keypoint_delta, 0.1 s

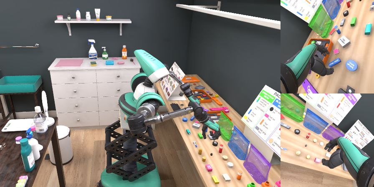R 414 752 1053, -1 100 0, 100 1 -1, 35, tips 15 21 124, 24 72 126, 6 72 126, -10 40 66, -21 40 59. L 454 886 1582, 1 100 0, -81 1 58, 56, tips 15 -11 125, 24 -82 125, 6 -82 125, -10 -40 66, -21 -39 60. Base. Camera 953, 1 42 91, 100 -2 0

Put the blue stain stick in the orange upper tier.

R500500500504500500495500500t500500500r500500500l499500500 L499516500518501487483501512t500490500i500512500m500512500r500501499l500500500 B500500500
